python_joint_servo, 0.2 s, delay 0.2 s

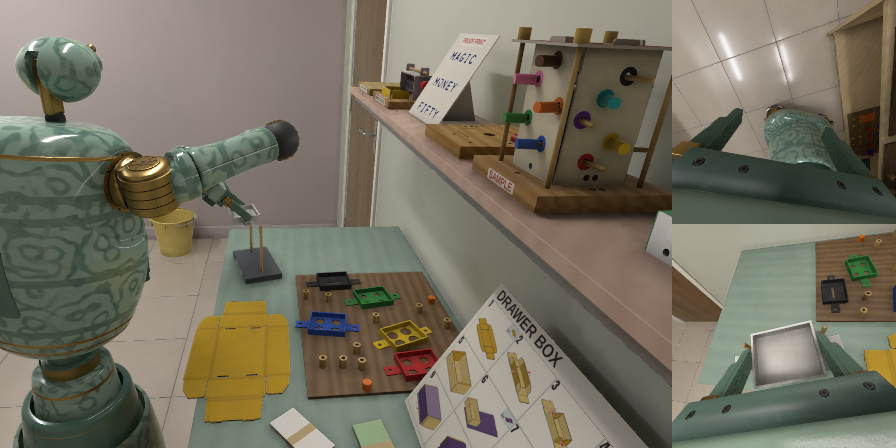R joints 112 30 -112 131 116 -139 18, 445 -205 991, 50 -50 -71, -71 -70 0, 88. L joints 7 -3 -9 111 51 -141 63, 371 179 725, 0 0 -100, 0 -100 0, 110. Torso joints 297. Base. Camera -586 -897 1482, 85 34 -40, 38 -92 4
right.servo_j([1.956, 0.527, -1.946, 2.288, 2.031, -2.430, 0.308])
right.gripper.move(0.088)
left.servo_j([0.119, -0.059, -0.161, 1.941, 0.893, -2.469, 1.097])
left.gripper.move(0.110)
torso.move(0.297)
base.move(0.000, 0.000, 0.000)

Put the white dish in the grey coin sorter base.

right.servo_j([1.864, 0.640, -1.857, 2.252, 1.938, -2.448, 0.170])
right.gripper.move(0.087)
left.servo_j([0.119, -0.058, -0.161, 1.940, 0.893, -2.467, 1.096])
